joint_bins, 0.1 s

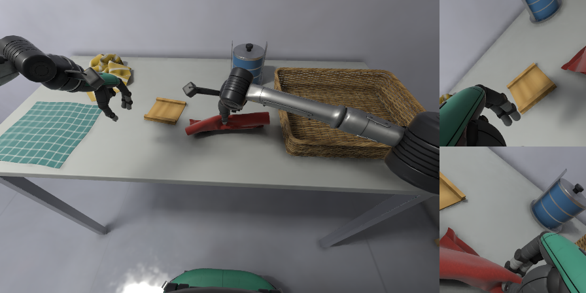R joints 75 21 -82 88 -144 72 -108, 575 14 58, 2 5 -100, 100 1 2, 0, tips 15 39 124, 24 51 125, 6 51 125, -10 43 56, -22 41 51. L joints 67 76 -63 110 69 -56 22, 520 304 130, 0 1 -100, -97 26 1, 35, tips 15 -22 125, 23 -72 126, 6 -72 126, -10 -40 66, -21 -39 59. Torso joints 263. Base. Head 3 46. Camera 124 5 490, 62 4 -79, 5 -100 -1

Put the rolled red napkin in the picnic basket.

126 131 130 128 129 122 129 0 128 128 128 128 128 128 128 128 128 128 128 128 128 128 128 128 128 128 128 128 128 128 94 128 128 128 128 128 128 128 128 128 128 128 128 128 128 128 128 128 128 128 128 128
